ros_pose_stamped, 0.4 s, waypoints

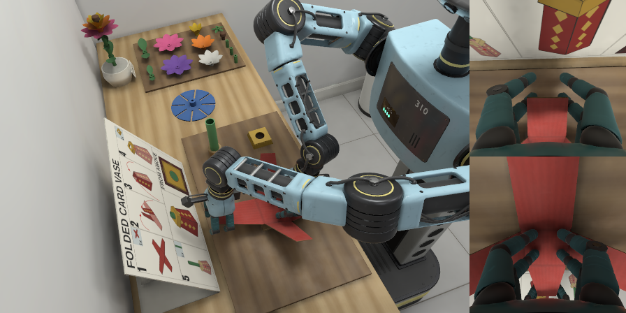R 403 -11 38, 38 -1 -93, 4 100 1, 28, tips 18 -22 131, 19 22 131, -19 22 131, -19 -22 131. L 581 -22 59, 17 -1 -99, -4 -100 0, 34, tips 19 25 131, 19 -25 132, -19 -25 131, -19 25 131. Base. Camera 622 430 882, -14 -60 -78, -95 31 -7
right_pose: {position: {x: 0.4030, y: -0.0110, z: 0.0380}, orientation: {x: 0.020, y: 0.981, z: 0.000, w: 0.192}}
right_gripper: {position: 0.0277}
right_thumb: {thumb_x: 0.0184, thumb_y: -0.0222, thumb_z: 0.1310}
right_index: {index_x: 0.0186, index_y: 0.0217, index_z: 0.1308}
right_middle: {middle_x: -0.0186, middle_y: 0.0222, middle_z: 0.1313}
right_ring: {ring_x: -0.0186, ring_y: -0.0220, ring_z: 0.1314}
left_pose: {position: {x: 0.5809, y: -0.0218, z: 0.0594}, orientation: {x: 0.996, y: -0.019, z: 0.085, w: 0.001}}
left_gripper: {position: 0.0341}
left_thumb: {thumb_x: 0.0186, thumb_y: 0.0253, thumb_z: 0.1313}
left_index: {index_x: 0.0186, index_y: -0.0250, index_z: 0.1315}
left_middle: {middle_x: -0.0186, middle_y: -0.0249, middle_z: 0.1314}
left_ring: {ring_x: -0.0186, ring_y: 0.0248, ring_z: 0.1315}
base: {forward: 0.0000, left: 0.0000, turn_left: 0.000}

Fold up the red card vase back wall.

right_pose: {position: {x: 0.4038, y: -0.0116, z: 0.0357}, orientation: {x: 0.020, y: 0.981, z: -0.002, w: 0.193}}
right_thumb: {thumb_x: 0.0184, thumb_y: -0.0214, thumb_z: 0.1310}
right_index: {index_x: 0.0186, index_y: 0.0224, index_z: 0.1321}
right_middle: {middle_x: -0.0186, middle_y: 0.0218, middle_z: 0.1311}
right_ring: {ring_x: -0.0186, ring_y: -0.0213, ring_z: 0.1305}
left_pose: {position: {x: 0.5780, y: -0.0222, z: 0.0809}, orientation: {x: 0.996, y: -0.019, z: 0.085, w: 0.001}}
left_gripper: {position: 0.0243}
left_thumb: {thumb_x: 0.0186, thumb_y: 0.0215, thumb_z: 0.1312}
left_index: {index_x: 0.0186, index_y: -0.0216, index_z: 0.1312}
left_middle: {middle_x: -0.0186, middle_y: -0.0219, middle_z: 0.1313}
left_ring: {ring_x: -0.0186, ring_y: 0.0216, ring_z: 0.1312}
base: {forward: 0.0004, left: 0.0003, turn_left: 0.000}
